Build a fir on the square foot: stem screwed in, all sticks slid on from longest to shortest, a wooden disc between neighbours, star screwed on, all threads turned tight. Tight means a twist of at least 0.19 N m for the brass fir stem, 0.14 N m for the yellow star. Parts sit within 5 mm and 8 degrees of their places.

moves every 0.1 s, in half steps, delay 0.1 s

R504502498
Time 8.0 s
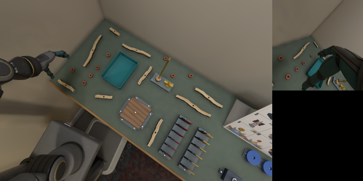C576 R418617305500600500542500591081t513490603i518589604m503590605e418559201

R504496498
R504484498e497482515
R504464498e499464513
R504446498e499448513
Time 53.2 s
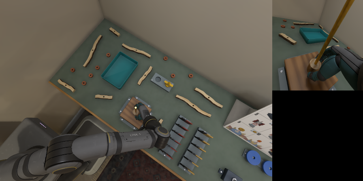C576 R498665262459591497494500600036t513513604i518561605m504561606e448593229

Ri500501500m500497500
R498500499500496500500t500506500i500498500m500499499
Rt501513498i499494499m500497498
R500500500500502500500t501520496i499489497m500494497
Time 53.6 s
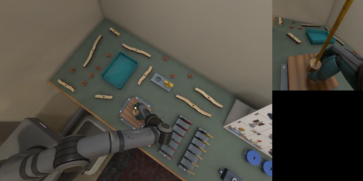C576 R497665262459591493485501599033t513515604i518561605m504559605e450599228

R501500498500518500500t501518496i499488497
R500500496500538500500t501518496i500486497m500492498
R500498496501568498500
R499500494501592498500m500492498
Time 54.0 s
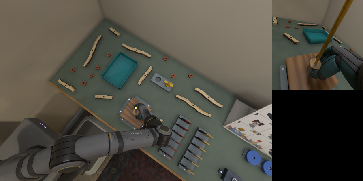C576 R498665262458591498496500600026t513519604i518559605m503557605e449596229

R497500493501618498500t501518495
R495500492500634500500
R493500493502646501500
R491500492502650501500
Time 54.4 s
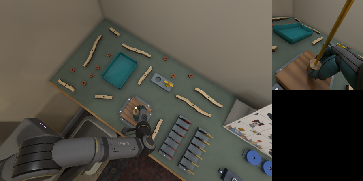C576 R498665262466591523554499584026t513518604i519557605m503556605e442578231

R488500492502650501500t503520495i499490497m501495499
R485502493501648503500e406440546
R484504495500648504500e393472588
R483508496500646504500t504522494i499491497e373510627
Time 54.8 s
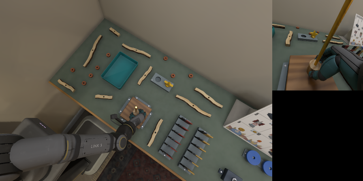C576 R498665261493591542598498520026t511517604i518556605m504555605e429563233

R484506499499648502500
R486506503500650500500
R489502510501652498500e359634642
R492498516502652497500t499519495i499488496m500496498e400652611
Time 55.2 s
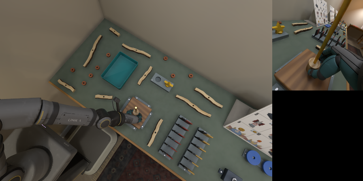C576 R497666260522591534583500445025t516518604i518557605m504554605e410567253

R495498518502646494500e457646574
R496500517499636494500
R497500515498616496500
R500500512497594498500
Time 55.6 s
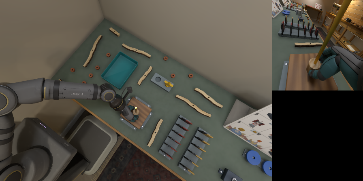C576 R496665261541591510521501402026t513518604i518557605m504555605e399588267

R502500508497564498500
hold
R503500502498516499500
Rt501517496i499488497
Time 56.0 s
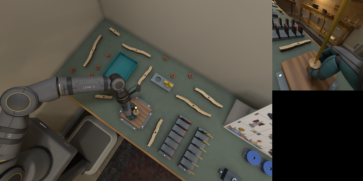C576 R496665262542590494486500401025t513519604i518558605m504556605e407597267

Rt500512498i499491498m500496499
hold
Rt501510498i499491498
R503502499500486500500t500505499i500496499m500498499
R501502498500466500500t501500500i501500500m501500500
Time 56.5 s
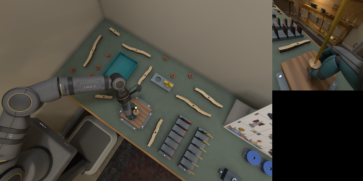C576 R496665262542590493485500401026t513519604i518559605m503556606e408597267

R502500497500438500500t500499500i500501500m500501500
R502500494498412499500t500498500i500501500m500502500
R504498493498386499500t500498500i500502500m500502500
R504500491497368501500t500496500i500503500m501503500
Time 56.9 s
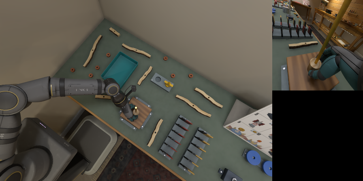C576 R497665262542590507517500402030t513517604i518561605m503559606e402593268

R505500489497356501500t500495500i500504500m501507499
R503502488497350501500t499497500
R503500492500350500500m500504500e635362356
R504494500503352499500e652390331
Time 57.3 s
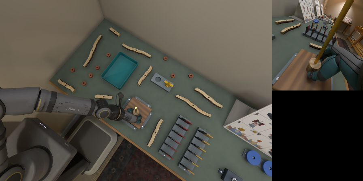C576 R497667260524592532580500439039t513513604i518565605m504565605e403575261

R506486509506356499500
R510482511507360497500
R512484508506360499500e605504377
R511488502504358500500e591540421
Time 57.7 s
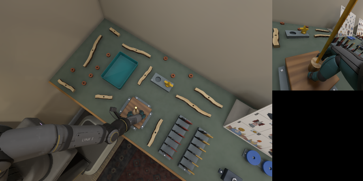C576 R497666262497591540599499511040t512513604i518565605m504566605e425562237

R508496498501354503500
R506502494497350505500
R504504493495350504500
R504504493495358504500t500501500
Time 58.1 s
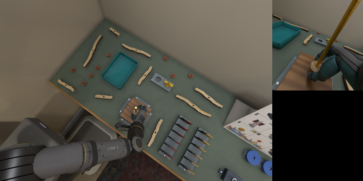C576 R498664263469591528563498578041t513512604i518565605m504566605e438569228

R503504495495372504500t500501500i500496500m500496500
R502504497496396502500i500495500m500495500
R498502499497420501500i500495500m500495500
R497500501499450502500i500494500m500495500
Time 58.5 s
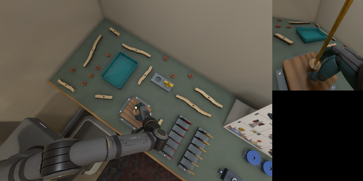C576 R498665262459591500501500600036t513513604i518562605m504562605e448590227

R498500499i500494500m500495500
Ri500499500m500494500
R499500497500498500500t500502500i500497499m500499499
Rt500508499i499494498m500498498
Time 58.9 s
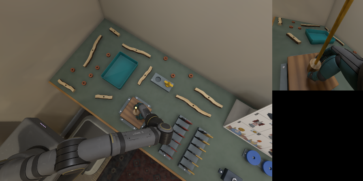C576 R498665262459591493485500599033t513513604i518560606m504558606e451600226

R499500497500506500500t501515498i499489497m500496498
R499500497500524500500t501520496i499485496m500493498
R500498496500548500500t501516496
R500498493501578498500t502517496i500484496m500491498
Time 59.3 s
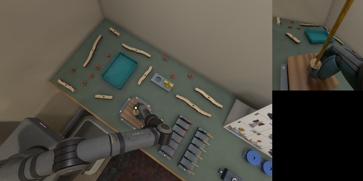C576 R498665262458591496490500600026t513519604i518558605m503558605e450598226

R500498493501602498500
R498500492501624498500i499485496
R494500491500640500500t501518495m500493498
R492500490500648500500
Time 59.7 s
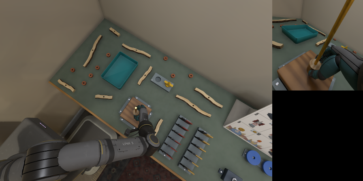C576 R498665262463591518542499591026t513517604i518556605m503555605e445581227

R489500491500650500500
R487500491499644502500t502521494i499488496m501496498
R484502492500636504500e414448556
R483504494500632504500e401478598
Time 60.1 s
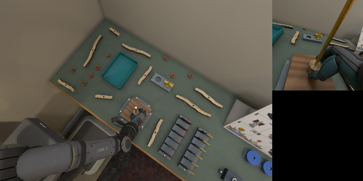C576 R498665262488591540594498535026t512517604i517555605m503555605e433564228

R484506495500632504500e383512637
R486506496499636502500
R488504500500642500500
R488500507499648497500t500518496m500493498
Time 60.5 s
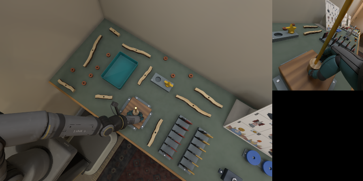C576 R497666260514591539594501465026t515518604i518557605m504556605e418563244

R492496516500650496500e373672630
R495496523502646494500t497519495m500499500e432668587
R496496521500636493500t497522494
R498498518499620494500
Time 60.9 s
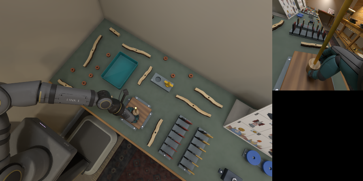C576 R496666260537591518541501409025t513517604i517556605m503554604e398584266

R500500514498598496500t502520495m500497499
R501500510497572498500
R501500506497542498500t504517496i500484495m500494498
R502500504
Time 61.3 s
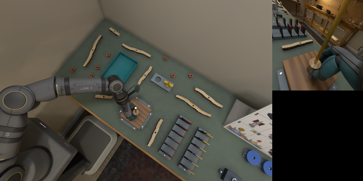C576 R496666261542591496490500400025t511520604i517558606m503556605e404598268

hold
Rt502514497i499486496m501496498
Rt502516496i499485495m501495498
Rt502517496i499484495
R502500501500490500500t501509498i500492498m500497499
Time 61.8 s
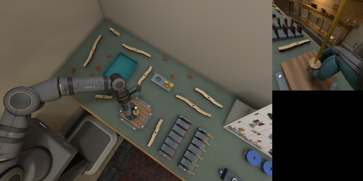C576 R496666262542590493485500401025t512519604i518558606m503556605e407600268

R503498499500470500500t500499500i501500500m499500500
R504498498500444500500i500501500m500501500
R503498495498416499500t500498500i500501500m500502500
R503498495498392499500t500498500i500501500m500502500
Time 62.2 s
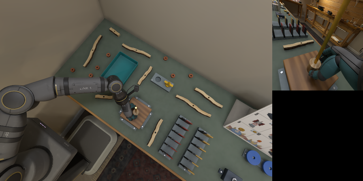C576 R496666262543590501502500400028t512518604i518560606m503557605e404598268

R504500491497372501500t500497500i500502500m500502500
R502502489497360501500t500495500i500506499m500507500
R502502489497354501500t500496501i499505500m501508500
R503500492498356499500t500498501i499503500m501506500
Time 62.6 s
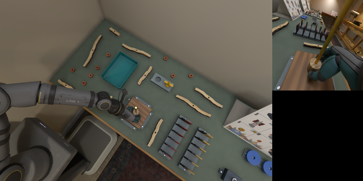C576 R497666261532591526563500422036t512514604i518564606m503562605e398584266

R504494500502360497500m501502500e657372323
R509486508505364496500t501501500m500499500
R510482511507368497500e628454323
R512480508507374497500e606486350
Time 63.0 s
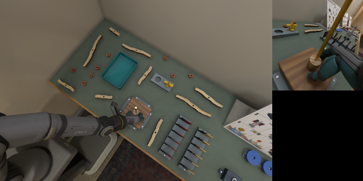C576 R496668261506592539599500484040t512513604i517566606m504566605e419563244

R512484503506374499500e586518396
R512490500502366501500e579546437
R508500498498358503500
R506504494495352504500
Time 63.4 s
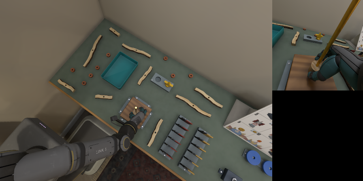C576 R498664263482591537586497551039t513514604i517566606m503565605e433563225

R504506491494354506500
R505506492495362504500
R504504493493378503500t499500500i500494499m500495500
R502504497496398502500
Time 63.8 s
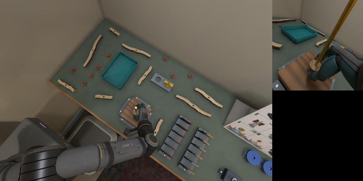C576 R498665262461591512526499596039t513513604i517565606m503565605e445579224

R498502499496426502500i500494500m500495500
R498502499499454502500i500496500m500495500
R498500499i500501500m500495500
Rt500502500i500498500m500499500
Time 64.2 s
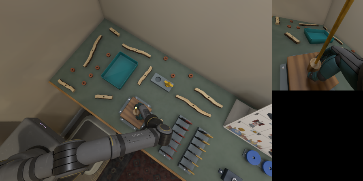C576 R498665262459591494487501599034t513513604i517561606m503559605e451597225

Rt501509499i500494499m500499499
Rt501516497i500489497m500496498
R498500499500510500500t501520495i500486496m501494497
R499500497500528500500t501516496m501494498
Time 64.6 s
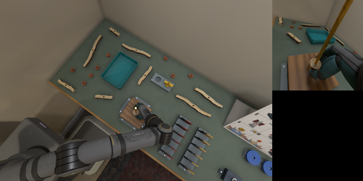C576 R498665262459591493485500599027t513519604i518559605m503558605e451599225

R499498494500554500500t501517495i500485496m501493498
R499498494500582500500t502517496
R497498493501606498500
R495498492501628498500e442364486
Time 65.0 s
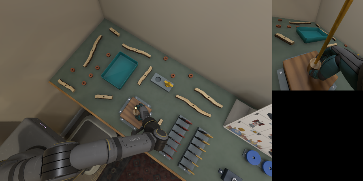C576 R498665261459591506513500599026t512519604i519558605m504557605e449589225

R493498493501640498500
R491498492502648501500
R488500492502646501500t503520495i498488497m500495499
R485502493501638503500e423432531
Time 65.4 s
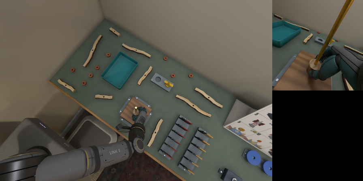C576 R498665262475591533576498565026t512517604i518556605m504555604e440569223

R483506494497628505500e413458580
R483506496498624506500e399486623
R485506497498626503500e382514650
R487508499498630499500
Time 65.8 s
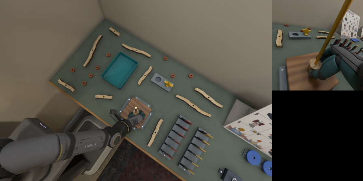C576 R497665261500591542600500500026t512519604i517558606m504557605e427561231

R489506502498638499500
R492502509499644497500e332650672
R495496518502650494500t498518495i500486496m500498499e362680640
R496496521502646494500e420676594
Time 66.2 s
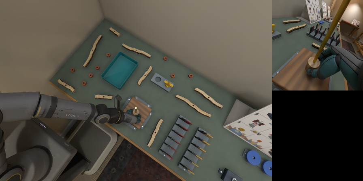C576 R496666260526592530574501433025t518518604i518557605m504553604e406571257

R499496521500638493500
R500498519497622493500
R500500514496602495500
R503500509495574497500t502511498i499493498m500498500
